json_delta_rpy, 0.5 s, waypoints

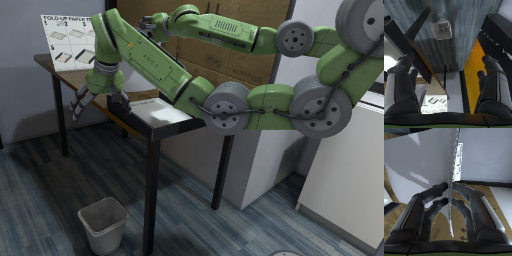R 818 201 1053, 97 1 -26, 26 1 97, 0, tips 18 -6 148, 18 9 148, -18 8 149, -18 -6 148. L 599 461 869, 40 -4 -91, 8 100 0, 126, tips 18 74 147, 18 -74 147, -18 -74 147, -18 74 147. Base. Camera -80 716 1182, 67 -60 -44, -62 -78 12

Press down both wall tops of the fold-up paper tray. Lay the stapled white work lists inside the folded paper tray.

{"right": {"position": {"x": -0.1, "y": -0.1, "z": 0.3}, "rotation": {"roll": 0.0, "pitch": -0.1, "yaw": 0.0}, "thumb": {"thumb_x": -0.1, "thumb_y": 35.5, "thumb_z": -24.8}, "index": {"index_x": 0.0, "index_y": -49.0, "index_z": -39.8}, "middle": {"middle_x": 0.0, "middle_y": -48.4, "middle_z": -40.3}, "ring": {"ring_x": 0.0, "ring_y": 45.6, "ring_z": -37.6}}, "left": {"position": {"x": -0.1, "y": 0.0, "z": 0.1}, "thumb": {"thumb_x": 0.3, "thumb_y": -0.7, "thumb_z": 0.0}, "index": {"index_x": 0.0, "index_y": -0.4, "index_z": -0.2}, "middle": {"middle_x": 0.0, "middle_y": 0.4, "middle_z": 0.6}, "ring": {"ring_x": 0.0, "ring_y": -0.5, "ring_z": 0.3}}, "base": {"forward": -0.1, "left": 0.0, "turn_left": 0.0}}
